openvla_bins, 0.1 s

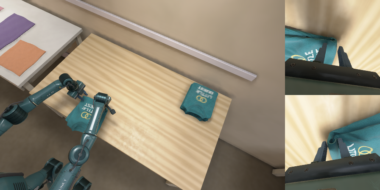R -256 86 1075, -16 32 93, -47 81 -35, 32. L -405 11 1109, 18 47 86, 47 -81 34, 32. Base. Camera 1844, 3 -46 -89

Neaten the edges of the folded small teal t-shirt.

129 124 123 131 128 128 74 128 125 123 131 131 127 75 128 128 128
